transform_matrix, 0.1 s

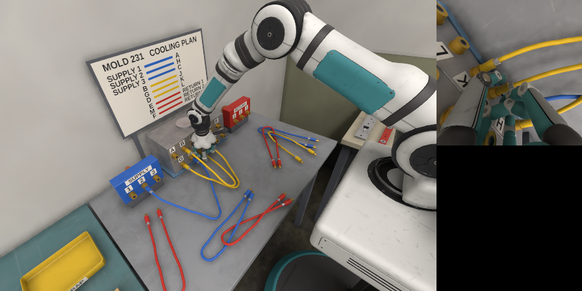R 700 21 56, 14 -12 -98, -9 99 -13, 30, tips 0 -23 149, -13 5 120, 12 18 149, -12 20 149, 20 6 93. Base. Camera 140 459 678, 57 -53 -63, -73 -68 -9
matrix: -0.986 -0.094 0.139 0.700 -0.111 0.987 -0.117 0.021 -0.126 -0.131 -0.983 0.056; gripper: 0.030; thumb: 0.000 -0.023 0.149; index: -0.013 0.005 0.120; middle: 0.012 0.018 0.149; ring: -0.012 0.020 0.149; little: 0.020 0.006 0.093
base: 0.000 0.000 0.000

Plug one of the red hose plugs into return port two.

matrix: -0.986 -0.095 0.138 0.700 -0.111 0.987 -0.117 0.021 -0.125 -0.131 -0.984 0.056; thumb: 0.000 -0.023 0.146; index: -0.016 0.005 0.116; middle: 0.013 0.017 0.147; ring: -0.012 0.018 0.147; little: 0.020 0.006 0.094
